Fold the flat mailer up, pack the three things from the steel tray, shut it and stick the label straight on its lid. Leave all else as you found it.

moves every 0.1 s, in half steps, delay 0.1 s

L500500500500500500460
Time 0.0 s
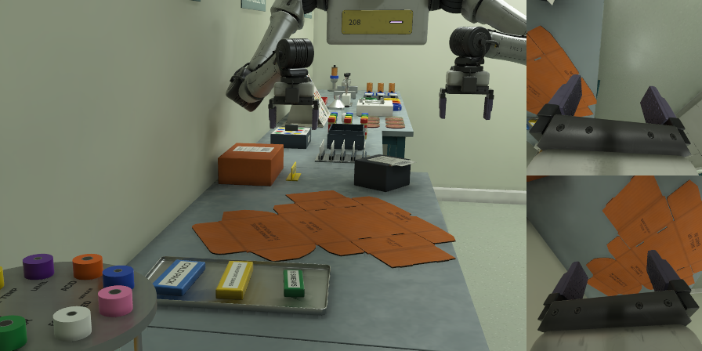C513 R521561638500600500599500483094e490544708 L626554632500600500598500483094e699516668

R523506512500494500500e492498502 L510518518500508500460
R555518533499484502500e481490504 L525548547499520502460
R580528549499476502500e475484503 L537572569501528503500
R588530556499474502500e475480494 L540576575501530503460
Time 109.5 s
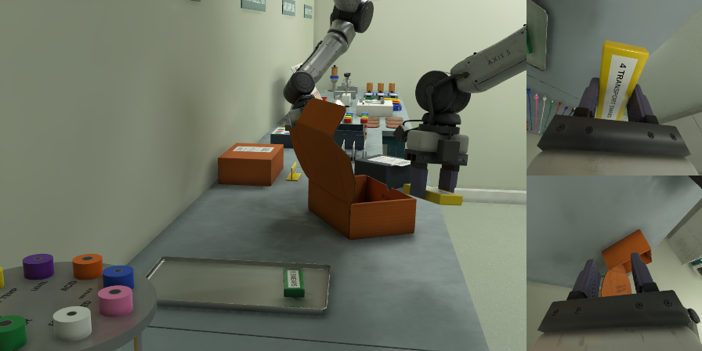C513 R537578660523581446597474502050e569489733 L580572519491599487596512526044e635478484

L504508579504496498500e524548558
L477516592505500496500e515576574
L466520602507500497500e508588588
L460522603507500497500e498590592
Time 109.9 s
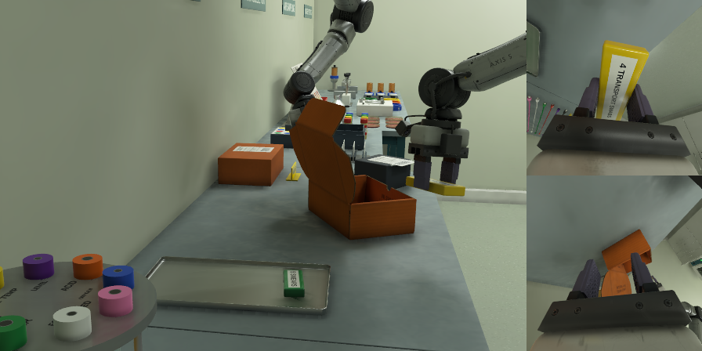C513 R537578660523581446597475502050e569489732 L579574536493599489595510529044e639492498

L460522603507500497500e490586593
L459522602505500496500e482580595
L460522603505500496500e476572596
L460522603507500497500e471564593
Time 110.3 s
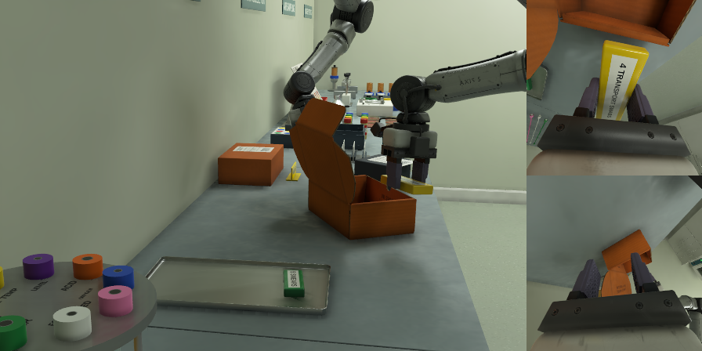C513 R537578660523581446597475502050e569489732 L571578558496600493595506529044e636509518

L460522603507500497500e467558593
L460522603507500497500e463552591
L460522603507500497500e459546590
L461522601505500496500e456540588
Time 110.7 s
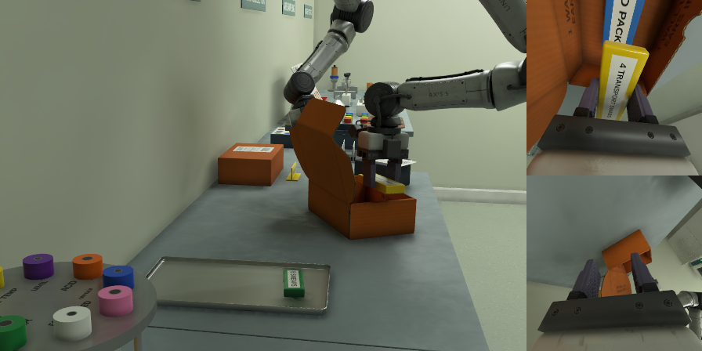C513 R537578660523581446597475502050e569489732 L563583579498600497595503530044e628520538

L463520595505500496500e455532581
L476512560504500498500
L492504523
hold
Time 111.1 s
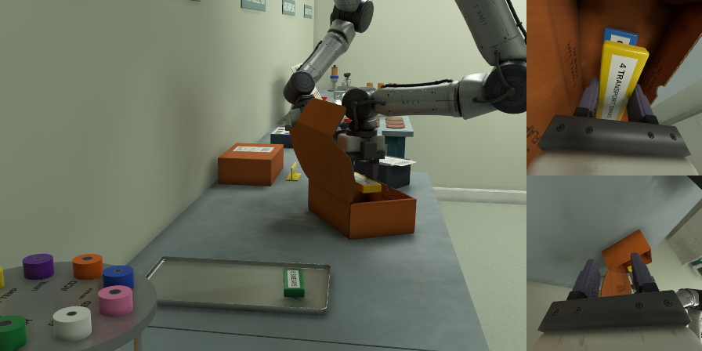C513 R537578660522581446597475502050e569489733 L556587595500600500596500530044e622524549

L502500497
hold
hold
L500528500
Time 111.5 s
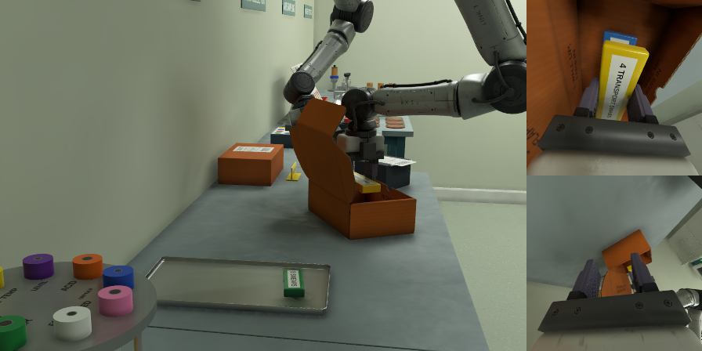C513 R537578660523581446597475502050e569489732 L556587595500600500596500530044e622524549

L500554500
L499566502
L499562502e478512498
L500544500
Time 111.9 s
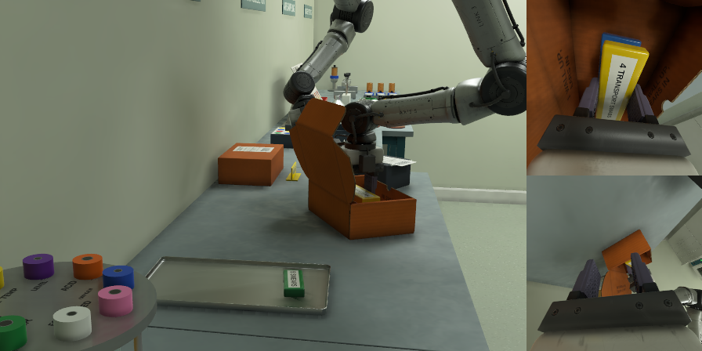C513 R537578660523581446597475502050e569489732 L556599595500600500596500530044e619526549

L500524500
L500510500
L500508500501500498518
L500506500
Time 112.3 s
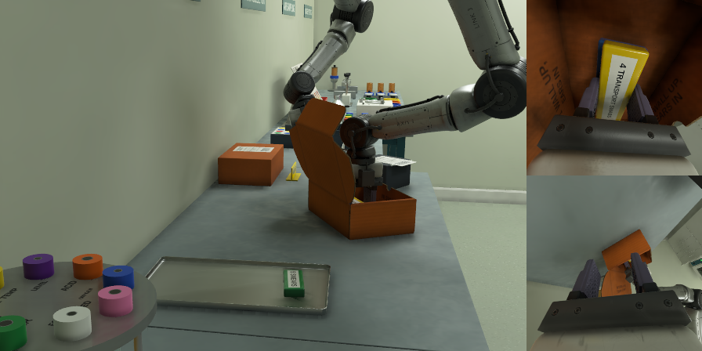C513 R537578660523581446597475502050e569489732 L556602595500600500596500530044e617527549

L500502500500500500500
hold
hold
hold
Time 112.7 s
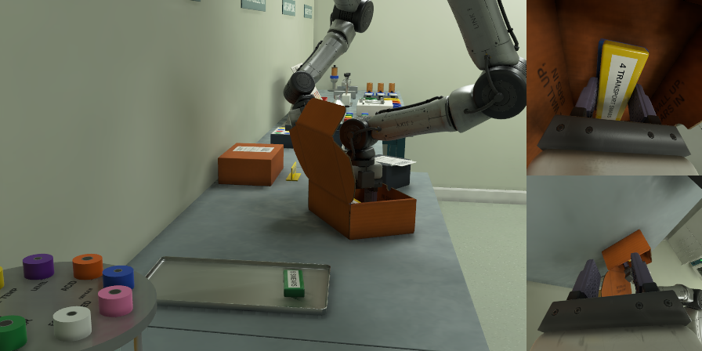C513 R537578660523581446597475502050e569489732 L556603595500600500595500530058e617527549

L500494500
L501464498
L502432497500500500496
L511420486500502500500e531484482
